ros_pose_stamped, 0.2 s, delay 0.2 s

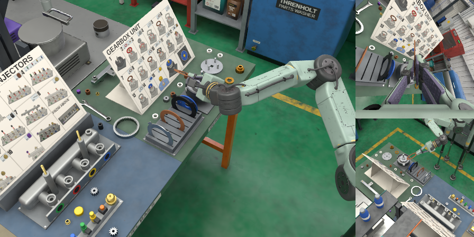R 835 -56 238, 76 -49 -43, -2 -67 74, 2. Base. Camera 378 768 1143, 35 -54 -77, -85 -53 -1
pose: {position: {x: 0.8348, y: -0.0564, z: 0.2379}, orientation: {x: 0.828, y: 0.164, z: 0.384, w: 0.373}}
gripper: {position: 0.0023}
base: {forward: 0.0000, left: 0.0000, turn_left: 0.000}

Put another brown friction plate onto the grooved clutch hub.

pose: {position: {x: 0.8339, y: -0.1121, z: 0.2029}, orientation: {x: 0.718, y: 0.250, z: 0.333, w: 0.558}}
gripper: {position: 0.0000}
base: {forward: -0.0001, left: 0.0000, turn_left: 0.000}
